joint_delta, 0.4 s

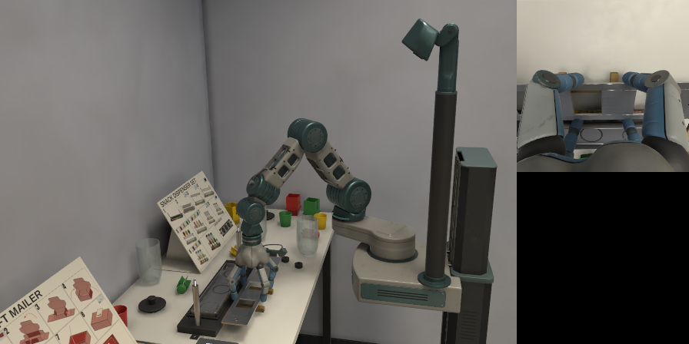R joints 27 -69 28 115 0 37 -3, 472 168 61, 0 0 -100, 70 71 0, 104, tips 0 -55 157, 57 0 157, 0 67 158, -70 0 158. Torso joints 584. Base. Camera 28 1516 851, 28 -92 -28, -96 -28 -4

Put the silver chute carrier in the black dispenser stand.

R476555408417501676467485t500526494i461500490m500459494r543500494 B500500500
